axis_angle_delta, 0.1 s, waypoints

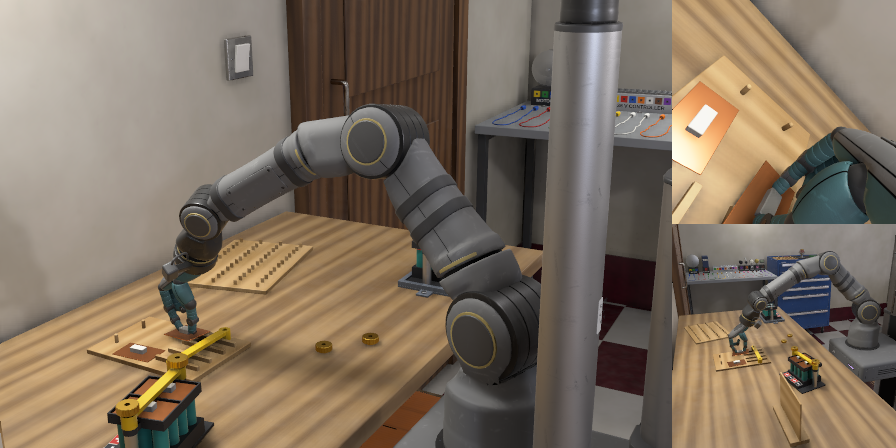R 598 -50 27, -14 -4 -99, 97 -21 -13, 12, tips 13 22 105, 13 55 106, 5 37 62. Base. Camera -253 848 573, 51 -81 -30, -85 -53 -3

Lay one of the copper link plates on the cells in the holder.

rotation: 0.44 -0.89 -0.08 0.6; gripper: 0.0; thumb: 0.0 0.8 -0.2; index: 0.1 -0.8 -0.2; middle: 0.0 0.0 -0.2
base: 0.1 0.1 0.0
